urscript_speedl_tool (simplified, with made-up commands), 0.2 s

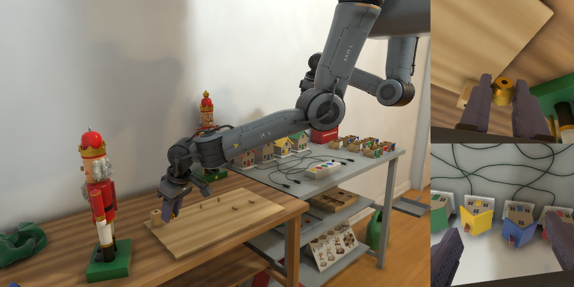R 413 212 1365, -16 96 23, -59 9 -80, 94. L -151 417 758, -29 94 19, -54 0 -84, 26. Base. Camera 520, -1 27 96, 100 5 0

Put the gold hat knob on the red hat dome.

right: speedl(in_tool([0.000, 0.000, 0.000, 0.00, 0.00, 0.00]), a=5)
right: rq_move(0)
left: speedl(in_tool([-0.081, 0.027, -0.141, -0.14, -0.60, -0.31]), a=5)
left: rq_move(254)
set_base([0.000, 0.000, 0.00])
